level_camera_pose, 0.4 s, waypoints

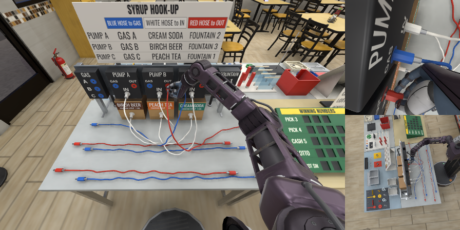R -15 393 519, -85 29 45, 26 96 -12, 8, tips 8 31 103, 21 50 105, 1 52 106, -9 36 47, -19 35 43. Base. Head -9 49. Camera 662, 0 75 66, 100 0 0
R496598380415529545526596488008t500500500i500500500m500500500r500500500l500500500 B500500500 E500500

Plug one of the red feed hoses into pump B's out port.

R496598383415528545526596488000t509529485i497484494m503483492r501499500l501499500 B500499500
